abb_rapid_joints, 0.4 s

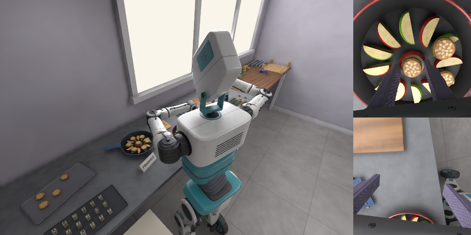R joints 87 80 -72 108 -86 104 126, 389 -423 1038, 1 0 -100, -99 13 -1, 128. L joints 83 -10 -94 79 78 -85 -108, 400 -136 895, 10 -2 -99, 30 95 1, 47. Torso joints 391. Base. Camera -372 480 1718, 69 -45 -57, -55 -84 0
T_ROB_R: MoveAbsJ [87.4,80.0,-72.0,107.8,-85.8,104.4,125.6], vmax, fine, tool0;
T_ROB_R: g_MoveTo 128.0;
T_ROB_L: MoveAbsJ [82.8,-9.9,-93.9,78.7,77.8,-84.7,-108.0], vmax, fine, tool0;
T_ROB_L: g_MoveTo 47.0;
Set_torso [390.5];
Set_base [0.0,0.0,0.0];

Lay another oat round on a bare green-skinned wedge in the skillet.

T_ROB_R: MoveAbsJ [87.4,80.0,-72.0,107.8,-85.8,104.5,125.7], vmax, fine, tool0;
T_ROB_L: MoveAbsJ [86.1,-6.6,-90.3,83.0,80.4,-88.4,-107.3], vmax, fine, tool0;
T_ROB_L: g_MoveTo 52.0;
